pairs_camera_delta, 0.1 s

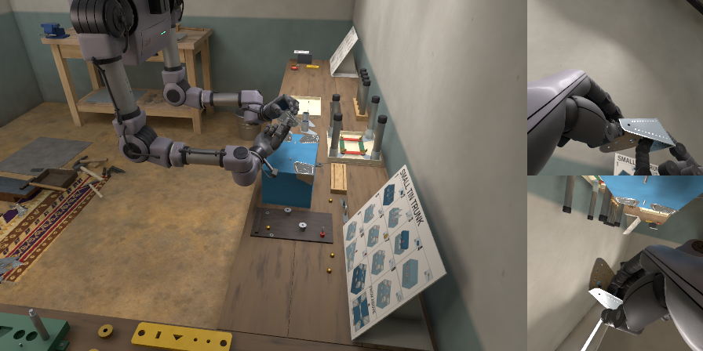R 77 -173 1170, 54 -82 -18, 19 -9 98, 22, tips 15 29 124, 22 66 125, 5 65 125, -11 40 65, -27 38 57. L 93 -213 1224, 38 53 -76, -63 75 21, 0, tips 14 -43 124, 21 -54 125, 5 -54 125, -12 -42 56, -28 -40 51. Base. Camera 1623, 0 -84 -55

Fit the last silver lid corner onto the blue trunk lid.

R: position x=+0 y=+0 z=+0 grip=+1 thumb thumb_x=+0 thumb_y=+0 thumb_z=+0 index index_x=+0 index_y=-1 index_z=+0 middle middle_x=+0 middle_y=+0 middle_z=+0 ring ring_x=+0 ring_y=+0 ring_z=+2 little little_x=+0 little_y=-1 little_z=+2 | L: position x=+0 y=+0 z=+0 thumb thumb_x=+5 thumb_y=-29 thumb_z=-15 index index_x=-1 index_y=+15 index_z=-7 middle middle_x=+0 middle_y=+14 middle_z=-7 ring ring_x=+0 ring_y=-1 ring_z=-1 little little_x=+0 little_y=+0 little_z=+0
